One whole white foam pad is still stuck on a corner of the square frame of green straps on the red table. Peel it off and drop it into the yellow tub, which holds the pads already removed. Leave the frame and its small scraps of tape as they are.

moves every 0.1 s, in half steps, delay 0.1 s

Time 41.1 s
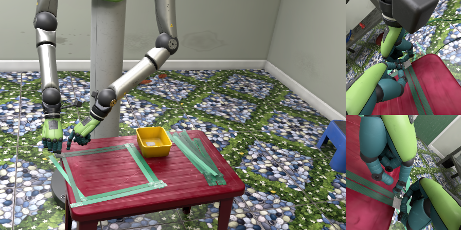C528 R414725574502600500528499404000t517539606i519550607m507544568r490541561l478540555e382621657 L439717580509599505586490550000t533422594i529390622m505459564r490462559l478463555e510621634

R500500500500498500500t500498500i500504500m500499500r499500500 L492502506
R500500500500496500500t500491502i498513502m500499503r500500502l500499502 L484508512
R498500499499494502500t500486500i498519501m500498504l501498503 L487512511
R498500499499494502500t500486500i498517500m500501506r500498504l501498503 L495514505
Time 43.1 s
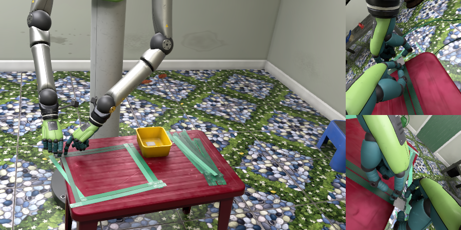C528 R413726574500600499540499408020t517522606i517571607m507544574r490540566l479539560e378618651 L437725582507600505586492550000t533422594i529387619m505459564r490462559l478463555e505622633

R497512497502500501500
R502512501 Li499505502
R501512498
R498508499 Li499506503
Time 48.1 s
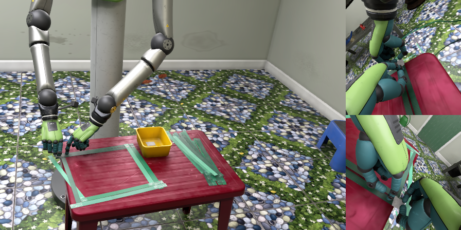C528 R413725573500600500540500408001t518535606i519557607m506543573r490540565l478539559e378617648 L437724582505600504586494550000t533422594i528392622m505459564r490462559l478463555e506622633

Rt500503500i500496500
Rt500504500i500497500 L500500500500500500500i500502500
Li501502500
Rt500504500
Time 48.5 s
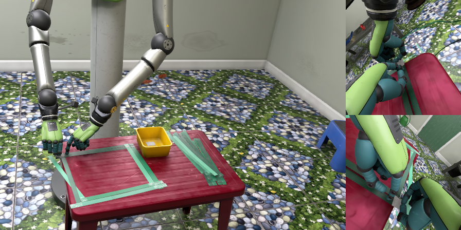C528 R413725573500600500540500408000t517539606i519552608m506543574r490540566l478539560e378617648 L437724582504600504586495550000t533422594i528393622m505459564r490462559l478463555e506622633

Rt501505497i501494496m500500499r500500499l501501499 Li501498499
R500500500t502513491i503486490m500500497r500500497l501501498 Li500497499
Rt503516489i504484488r500500498
Rt502508494i502492494m500500499 L500502500
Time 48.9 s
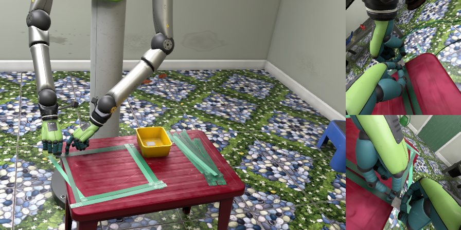C528 R413725573500600500540500408000t518541606i519551607m506543573r490540565l479539559e378617648 L437724582505600504586494550000t533422594i529392622m505459564r490462559l478463555e506622633

R498502501498500499500t500494500i499509499m500500502r500500501l500499501 L502504501i500498500
Rt499484501i498520501r500500502l500500502 L502506501
R499502502498500499500t499481502i498521502m500500502l500500502 L504506501i500499500
Ri498513501 L503508503
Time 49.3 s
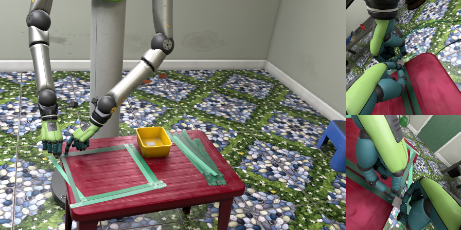C528 R413725573500600499540499408001t518536606i518559607m506543573r490540565l479539559e378617649 L437725582505600504586494550000t533422594i529389621m505459564r490462559l478463555e506622633

R499502502499502498500t500494500m500500501 Li500499500
Li500501500
R498502501498500499500t500500499 Li500502500
Ri500499500 L502506501
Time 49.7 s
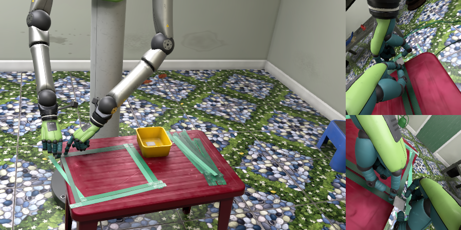C528 R413726573501600498539498408021t517522607i517572608m506543574r490540566l479539560e378617649 L437725582504600503586495550000t533422594i529387621m505459564r490462559l478463555e506622633

R498502501498500499500 Li500504501
R500506500
R500510500
R501510498
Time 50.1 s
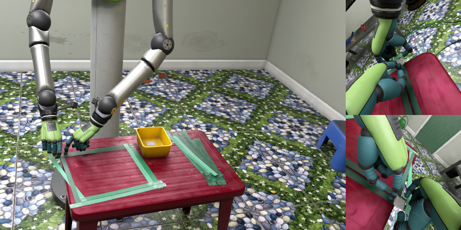C528 R413726573502600497540496408020t517522606i517571608m506543574r490540566l479539560e378617649 L437725581504600503586495550000t533422594i529388620m505459564r490462559l478463555e506622632

R500510500
R500510500
R498508499 Li499504502
R498506499
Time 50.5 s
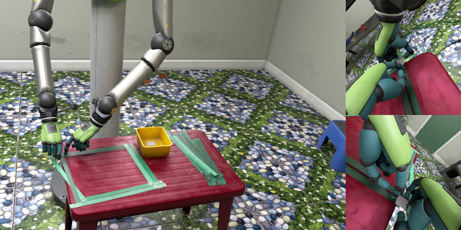C528 R413728573502600496540496408020t517522606i517571607m506543574r490540566l479539560e381615645 L437725581504600503586495550000t533422594i529388620m505459564r490462559l478463555e506622632

hold
Li499506503
hold
Rt500502500i500499502
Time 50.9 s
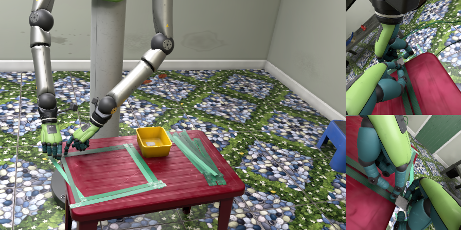C528 R413729573502600496540496408019t517522606i517570606m506543574r490540566l479539560e382615643 L437725581504600503586495550000t533422594i529388621m505459564r490462559l478463555e506622632

Rt500505500i500497502 Li499505502
Ri500497502
Rt500504500i500496501
Ri500496501
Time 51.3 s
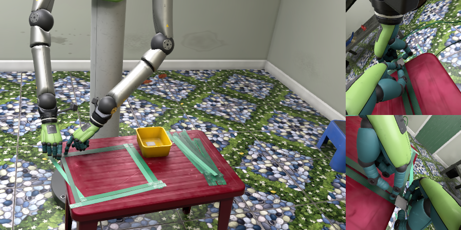C528 R413729572502600496540495408014t517526606i517568607m506543574r490540566l479539560e382615643 L437725581503600503586495550000t533422594i529389621m505459564r490462559l478463555e506622632

Rt500502500i500496501
Ri500501501 Li499504501
Rt500500499i500499500l500500499
Rt500502498i500497499m500500497r500500498l500500498 Li499505501
Rt501504498i501494498r500500497l501500497 Li499506502
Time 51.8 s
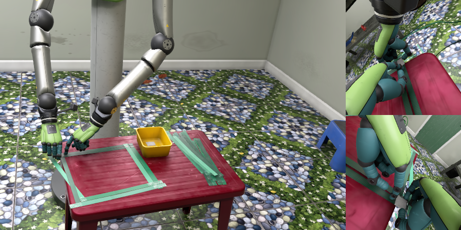C528 R413729572502600496540496408011t517528606i518566607m506543574r490540566l478539559e382615643 L437725581503600503586495550000t533422594i529389621m505459564r490462559l478463555e506622632

Ri501495499m500500497r500500497 Li499507502
Rt501504499i501494499m500500497r500500497l501501497
Rm500500497r500500497
Rm500500497r500500497l500500498
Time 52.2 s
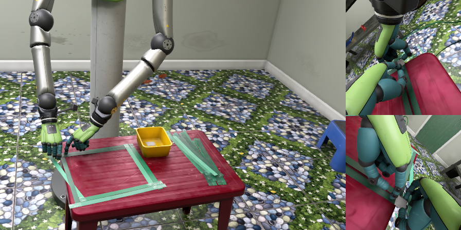C528 R413729572502600496540496408010t517529605i518566607m507543570r490540562l479540556e382615643 L437725581503600503586495550000t533422594i529390621m505459564r490462559l478463555e506622632

Rt500504499m500500497r500500497l500500498
Rt500506498i501492497m500500497l500500498
Rt501513495i502486494r500501498l500501498 L505510503i499507503
Rt502519492i504480490m500501498
Rm500501498r500501499l500501499
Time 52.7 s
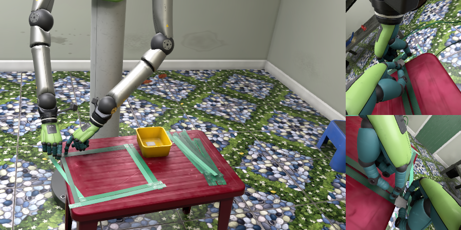C528 R413729572502600496540496408010t517529605i518566607m507543566r490540558l479540553e382615643 L437725581503600503586496550000t533422594i529390621m505459564r490462559l478463555e506622632

Rt502520491i504479489r500501499l500501499 L507512504i499506502
Rm500501498
Rr499501499
hold
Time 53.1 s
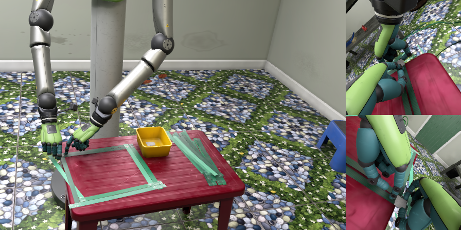C528 R413729572502600496540496408011t518529606i519565607m507545563r490541557l478542552e382614643 L437725581503600503586496550000t533422594i529390622m505459564r490462559l478463555e506622632

hold
hold
R500504506
R501502504 Li499505502
R501500504
